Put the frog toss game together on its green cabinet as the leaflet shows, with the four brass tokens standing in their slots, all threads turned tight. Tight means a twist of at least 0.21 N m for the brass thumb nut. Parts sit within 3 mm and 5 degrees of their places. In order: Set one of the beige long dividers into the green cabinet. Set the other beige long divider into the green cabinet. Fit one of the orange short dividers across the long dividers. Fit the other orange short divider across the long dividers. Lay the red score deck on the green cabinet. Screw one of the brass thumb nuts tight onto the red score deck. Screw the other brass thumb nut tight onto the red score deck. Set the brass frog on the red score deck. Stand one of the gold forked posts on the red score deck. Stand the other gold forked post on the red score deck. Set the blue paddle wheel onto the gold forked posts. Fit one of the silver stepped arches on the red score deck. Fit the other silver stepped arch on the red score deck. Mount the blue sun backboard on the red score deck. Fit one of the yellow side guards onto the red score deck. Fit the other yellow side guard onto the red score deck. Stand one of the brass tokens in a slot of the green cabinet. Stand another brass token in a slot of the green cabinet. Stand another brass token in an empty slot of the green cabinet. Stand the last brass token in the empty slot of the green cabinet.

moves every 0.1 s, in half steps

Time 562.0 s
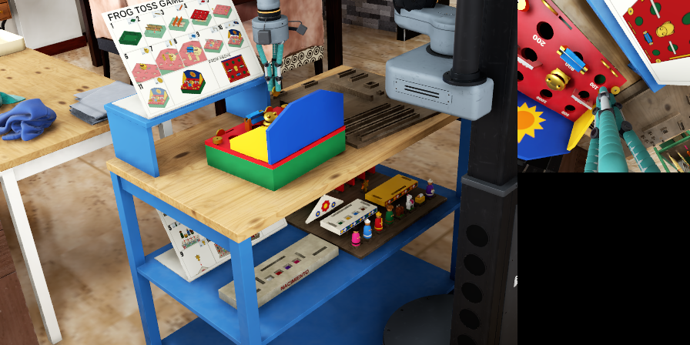C528 R492662689501600500431501572010e534549675

R410486449
R410490449500498503500
R411498448500498503500
R413514449
R418530452500498500500
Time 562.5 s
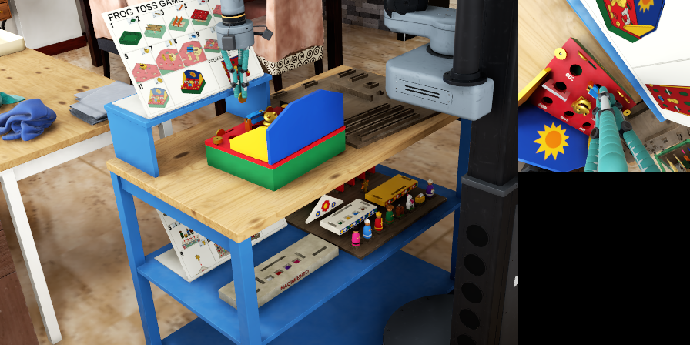C528 R468661675501600500429501571010e518558665

R439552467
R464566481500498503500
R485562493
R496548502
R500528503
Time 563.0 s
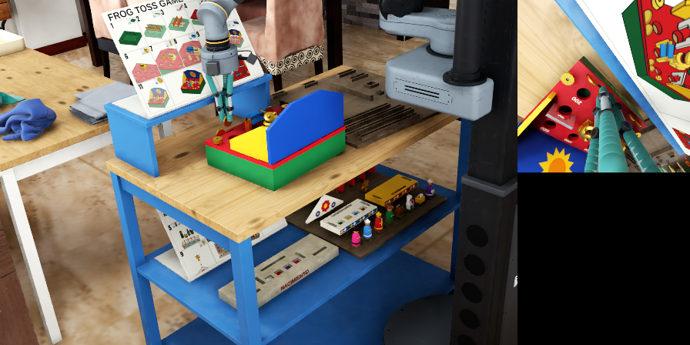C528 R459676670501600500428501570010e508572662

hold
hold
hold
hold
hold
R502506501500498500500
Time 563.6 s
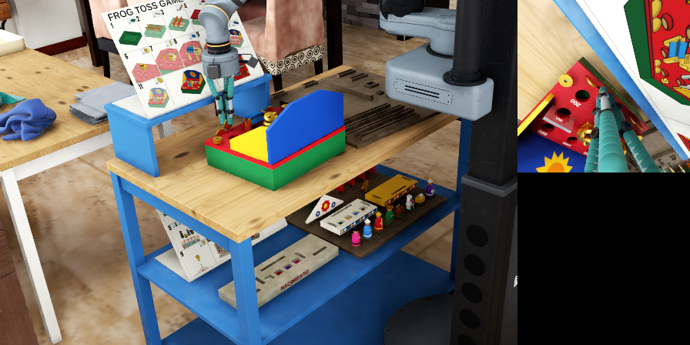C528 R459677670501600500428501570009e508572662

R503510500
R503514500
R501516498
R500518500
R500516500
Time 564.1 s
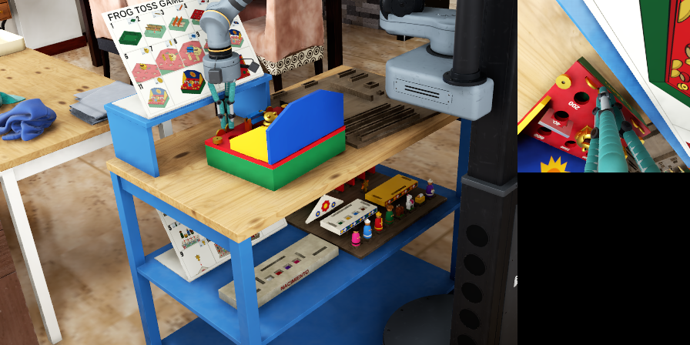C528 R459681670501600500428500569009e508574662

R500510500
hold
hold
R500504500501498498512
hold
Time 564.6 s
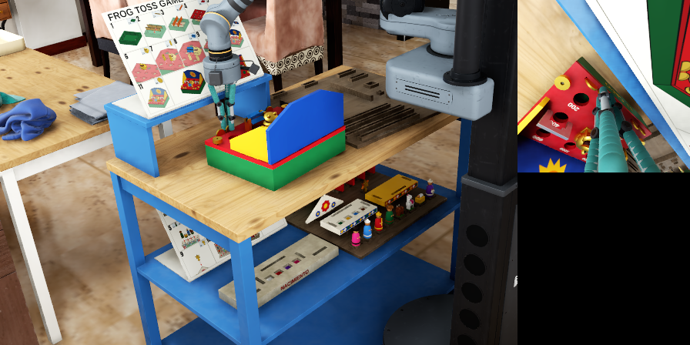C528 R459681670501600500427500569011e507575662

R500504500500500500500
hold
hold
hold
R500484500
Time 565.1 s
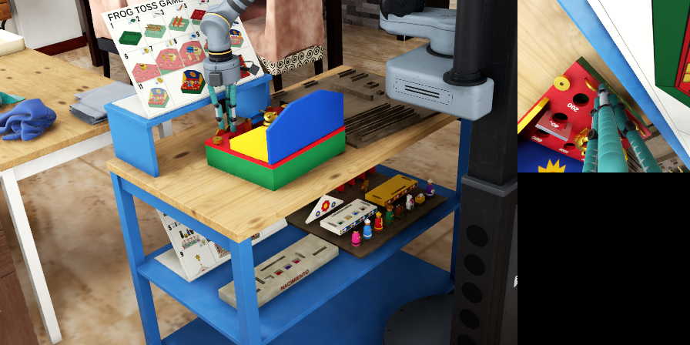C528 R459682670501600500427500569022e507575662

R500456500
R505428504
R509410507
R521404519
R534406532
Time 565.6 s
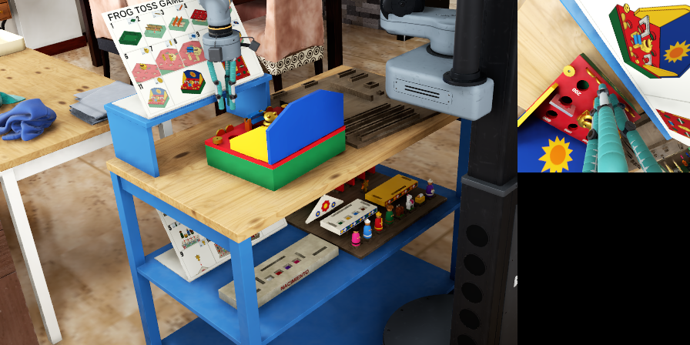C528 R461663672500600500427500569022e513563662

R543418542500502500540
R546428545500502500540
R543442542500500497540
R537458534500500497540
R524476521500500497534
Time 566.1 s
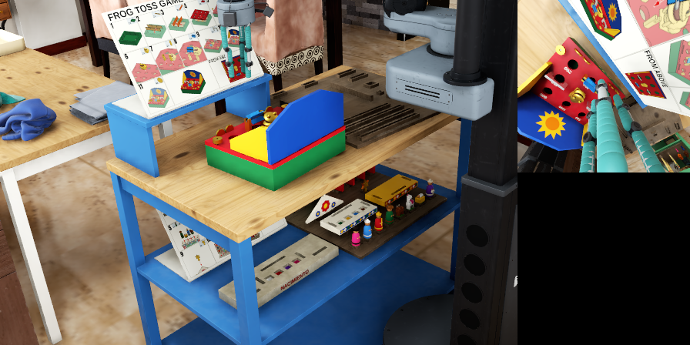C528 R472645682499600500428499569044e526549668

R511490509
R503498502
hold
hold
hold
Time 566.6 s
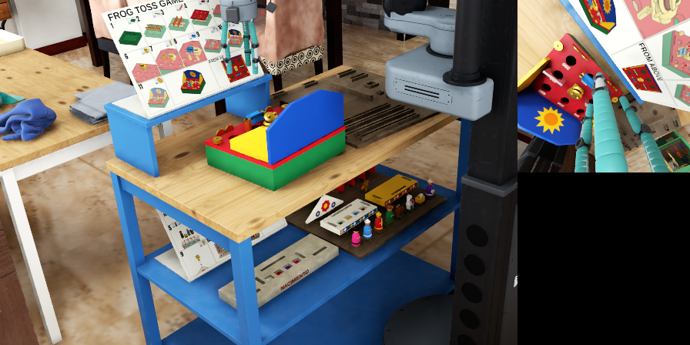C528 R474644684500600500428500569070e527549668

hold
hold
hold
hold
hold
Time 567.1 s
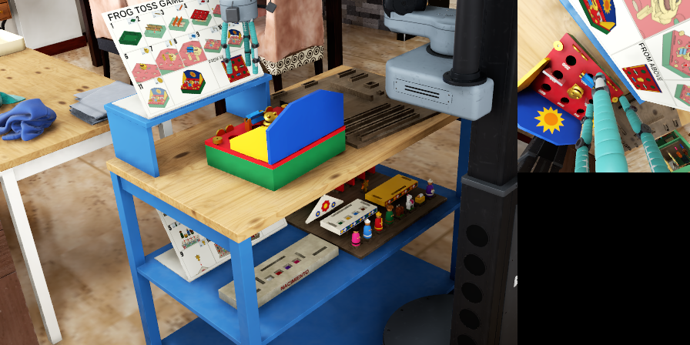C528 R474644684500600500428500569070e527549668

done
